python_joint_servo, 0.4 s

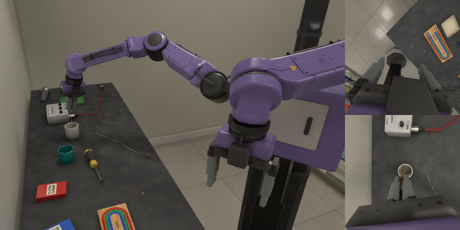R joints 30 117 108 60 -37 -68 -106, 181 -862 148, 4 -26 -96, -93 35 -14, 11. L joints 144 -9 41 66 12 -97 71, 513 -34 318, 0 0 -100, 0 -100 0, 94. Torso joints 742. Base. Camera 954 51 683, -79 -42 -45, -48 88 4
right.servo_j([0.524, 2.040, 1.886, 1.049, -0.640, -1.189, -1.849])
right.gripper.move(0.011)
left.servo_j([2.506, -0.160, 0.709, 1.147, 0.216, -1.690, 1.234])
left.gripper.move(0.094)
torso.move(0.742)
base.move(0.000, 0.000, 0.000)

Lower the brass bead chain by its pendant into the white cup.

right.servo_j([0.565, 1.894, 1.783, 0.929, -0.626, -1.136, -1.918])
right.gripper.move(0.000)
